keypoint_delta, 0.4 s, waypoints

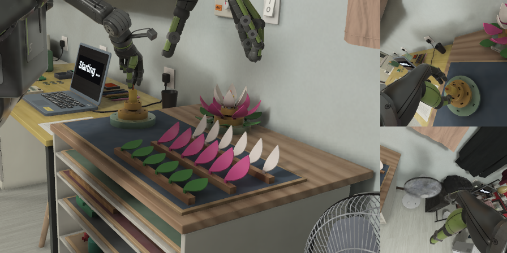R 32 106 712, 0 100 -1, 100 0 8, 96, tips 15 -12 123, 21 106 124, 4 106 125, -13 107 122, -28 104 102. L -169 351 1589, -1 100 -1, -24 -1 -97, 38, tips 16 -20 124, 24 -73 125, 6 -73 125, -10 -40 66, -21 -39 60. Base. Camera 493, 1 29 96, 100 -4 0

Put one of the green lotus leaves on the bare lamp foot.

R500500500 L517482466482490471499506474t501500500i500500500m500500500r500500500l500500500 B500500500
